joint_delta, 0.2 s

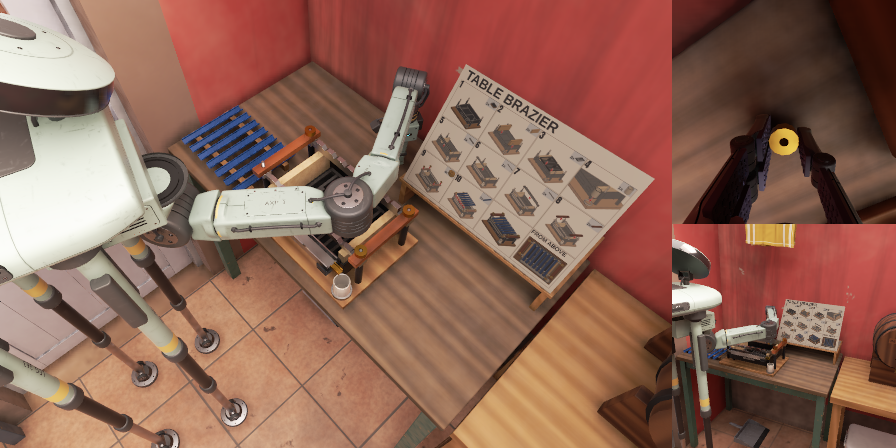R joints 33 93 -87 78 92 -93 59, 827 59 36, 0 0 -100, -25 -97 0, 25. Torso joints 620. Base. Camera 281 -621 1022, 25 48 -84, 89 -46 0

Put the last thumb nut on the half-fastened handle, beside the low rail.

R525521532556521469490495 B500500500
